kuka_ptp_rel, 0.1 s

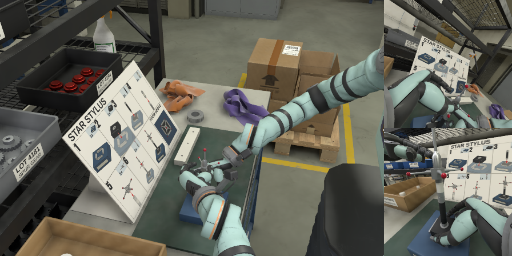R joints 31 36 -52 104 36 -41 95, 457 -15 920, 0 74 -67, 100 0 0, 28, tips 13 11 105, 13 66 105, 5 38 52. L joints 37 48 -52 111 41 -17 105, 457 14 1052, -6 -96 -27, -100 6 0, 15, tips 12 -20 105, 13 -59 105, 5 -37 62. Torso joints 340. Base. Camera 284 649 1649, 24 -77 -59, -96 -28 -2

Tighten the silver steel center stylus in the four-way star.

R: PTP_REL {A1 -0.02, A2 0.15, A3 0.04, A4 0.15, A5 0.08, A6 -0.02, A7 0.01}
R: GRIP(34.2)
R: SET_thumb({thumb_x 0.0, thumb_y -5.2, thumb_z 0.1})
R: SET_index({index_x 0.2, index_y 3.3, index_z 0.0})
R: SET_middle({middle_x 0.0, middle_y 0.0, middle_z 2.1})
L: PTP_REL {A1 -0.25, A2 2.84, A3 0.64, A4 1.92, A5 0.77, A6 -0.39, A7 0.44}
L: GRIP(17.4)
